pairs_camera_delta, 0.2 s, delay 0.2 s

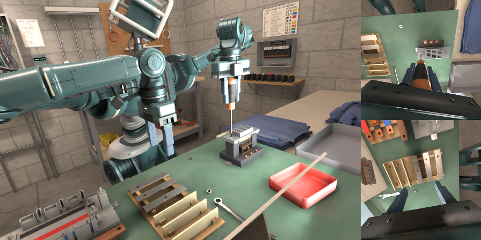R -51 66 523, 10 94 33, -58 -21 79, 70. L 165 -70 658, 10 94 31, 94 -19 29, 29. Base. Camera 401, -10 -94 -33

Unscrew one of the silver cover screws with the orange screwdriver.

R: position x=+1 y=+0 z=+0 | L: position x=+0 y=+6 z=+1 rotation rx=+0.5 ry=-0.9 rz=-0.6 grip=-29 | base forward=+0 left=+0 turn_left=+0.0
